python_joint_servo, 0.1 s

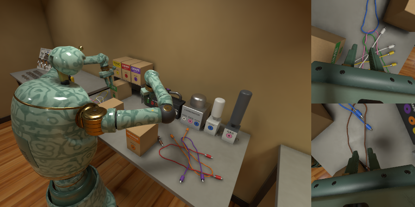R joints 101 46 -72 104 132 -114 28, 530 -180 198, 9 21 -97, 93 -37 1, 24. L joints 118 51 -95 96 141 -102 -8, 543 230 201, 1 -25 -97, -100 -9 1, 30. Torso joints 222. Base. Camera -179 -747 732, 70 49 -51, 60 -80 4
right.servo_j([1.766, 0.794, -1.261, 1.812, 2.299, -1.984, 0.487])
right.gripper.move(0.024)
left.servo_j([2.054, 0.884, -1.656, 1.670, 2.459, -1.776, -0.142])
left.gripper.move(0.030)
torso.move(0.222)
base.move(0.000, 0.000, 0.000)

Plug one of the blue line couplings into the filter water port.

right.servo_j([1.763, 0.788, -1.267, 1.808, 2.293, -1.984, 0.492])
